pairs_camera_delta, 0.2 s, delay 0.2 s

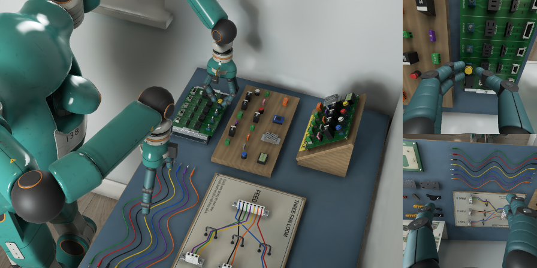R -101 113 1488, -5 73 68, 24 -65 72, 126, tips 0 -75 146, 12 74 147, -12 74 147. L 56 -108 2043, -3 78 63, -94 -23 24, 17, tips 0 18 146, 12 -17 146, -12 -17 146. Base. Camera 1357, 5 -73 -68

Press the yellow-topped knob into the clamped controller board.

R: position x=+0 y=+0 z=+0 | L: position x=+5 y=-9 z=-12 rotation rx=+2.1 ry=+0.5 rz=-0.4 grip=-12 thumb thumb_x=+0 thumb_y=-8 thumb_z=+0 index index_x=+0 index_y=+6 index_z=+0 middle middle_x=+0 middle_y=+5 middle_z=+0 | base forward=+0 left=+0 turn_left=+0.0
